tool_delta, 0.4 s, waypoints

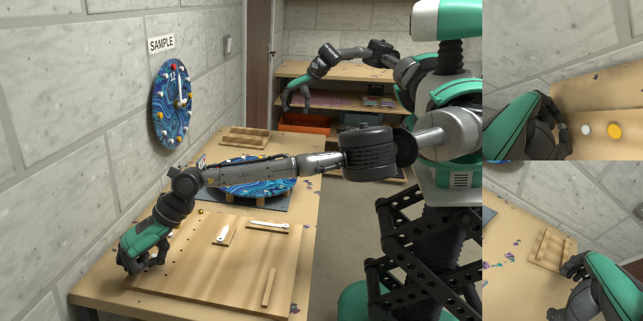R 198 373 1254, 1 100 0, -87 1 50, 60, tips 15 9 124, 21 84 126, 4 85 125, -12 85 121, -28 87 109. L -197 511 570, 1 100 0, 96 -1 28, 2, tips 18 -34 106, 18 -59 108, 6 -43 70, -10 -40 62, -21 -40 56. Base. Camera 528, 0 42 91, 100 0 0

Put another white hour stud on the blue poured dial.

R500500500500500500499t500500500i500500500m500500500r500500500l501500500 L519536453500500500498t501495499i500504498m500500495r500500496l500500498 B500500500
